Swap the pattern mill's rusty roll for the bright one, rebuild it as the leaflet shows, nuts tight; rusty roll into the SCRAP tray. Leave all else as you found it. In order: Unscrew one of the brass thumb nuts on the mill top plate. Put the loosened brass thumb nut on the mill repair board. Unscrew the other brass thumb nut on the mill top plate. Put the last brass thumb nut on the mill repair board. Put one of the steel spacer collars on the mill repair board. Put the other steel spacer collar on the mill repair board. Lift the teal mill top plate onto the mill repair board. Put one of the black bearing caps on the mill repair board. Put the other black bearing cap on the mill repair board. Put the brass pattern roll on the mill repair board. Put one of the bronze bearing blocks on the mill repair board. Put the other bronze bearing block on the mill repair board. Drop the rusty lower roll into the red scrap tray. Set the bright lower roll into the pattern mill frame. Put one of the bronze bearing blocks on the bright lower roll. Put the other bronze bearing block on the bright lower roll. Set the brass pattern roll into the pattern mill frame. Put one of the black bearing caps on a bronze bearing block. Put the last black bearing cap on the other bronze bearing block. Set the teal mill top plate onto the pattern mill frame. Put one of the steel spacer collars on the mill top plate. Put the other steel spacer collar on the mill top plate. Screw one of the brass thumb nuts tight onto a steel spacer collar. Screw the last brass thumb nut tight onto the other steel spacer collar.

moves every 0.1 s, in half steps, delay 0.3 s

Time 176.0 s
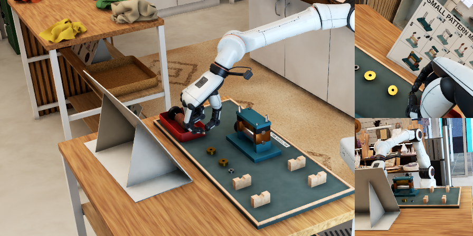C527 R499730668500600500410500457000t524550655i526580657m509563591r485559581l469558574e629656703

R558434508
R580460510
R594484512
R592500513501498497500
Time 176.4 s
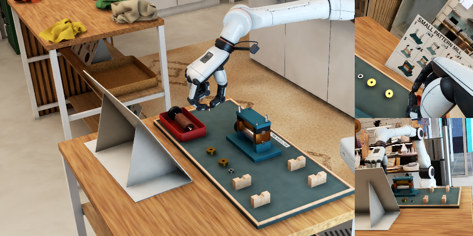C527 R505710669499600500410499457000t524550655i526580657m509564591r485560581l469558574e635654704

R573516510
R548526506
R525522505
hold
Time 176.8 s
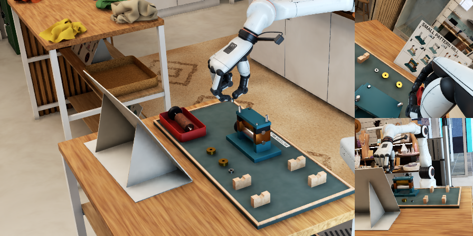C527 R524707672499600500410499457000t524550655i526580657m509564591r485560581l469558574e653650707

hold
hold
R501504502
R504506503
